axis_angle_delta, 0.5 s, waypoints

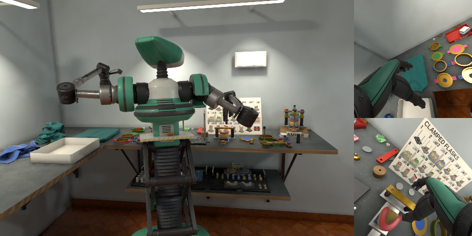R 331 -465 135, 0 0 -100, 97 -25 0, 82, tips 15 -2 125, 24 96 126, 6 95 126, -10 40 66, -22 39 60. L 398 333 335, 0 1 -100, -100 -1 0, 96, tips 15 12 123, 21 -106 124, 4 -106 125, -13 -107 122, -28 -104 102. Base. Camera -1461 141 523, 97 -14 -19, -15 -99 -3

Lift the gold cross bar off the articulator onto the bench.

right position: 1.0 0.7 0.0; rotation: 0.01 -0.07 -1.00 7.4; gripper: 8.2; thumb: 0.0 0.0 0.0; middle: 0.0 0.0 0.0; ring: 0.0 0.0 0.1; little: 0.0 0.0 0.0
left position: 0.0 0.0 0.0
base: 0.0 0.0 0.0
